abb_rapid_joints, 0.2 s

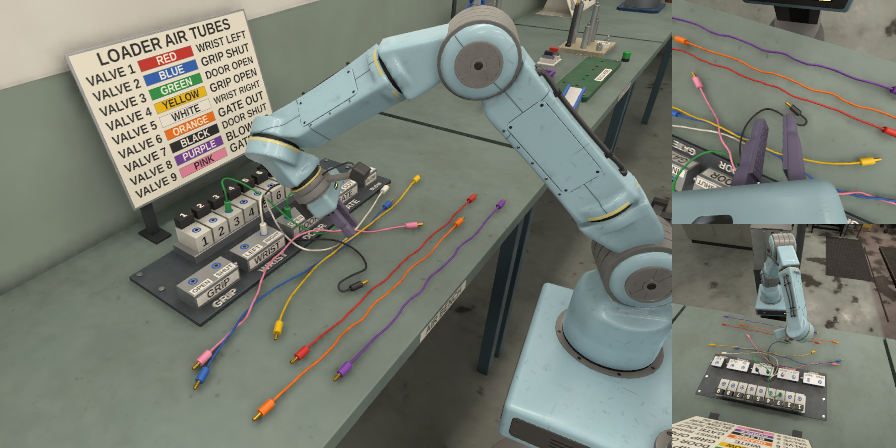R joints -17 37 -1 87 -39 112 -41, 497 120 977, -54 -21 -81, -37 93 0, 18. Torso joints 470. Base. Camera 160 735 1472, 42 -71 -57, -87 -49 -3
MoveAbsJ [-17.2,37.1,-1.1,86.9,-38.8,111.8,-41.3], vmax, fine, tool0;
g_MoveTo 18.4;
Set_torso [470.0];
Set_base [0.0,0.0,0.0];

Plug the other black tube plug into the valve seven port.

MoveAbsJ [-19.5,38.9,0.3,86.1,-44.2,114.1,-46.2], vmax, fine, tool0;
Set_base [0.0,-0.1,0.0];
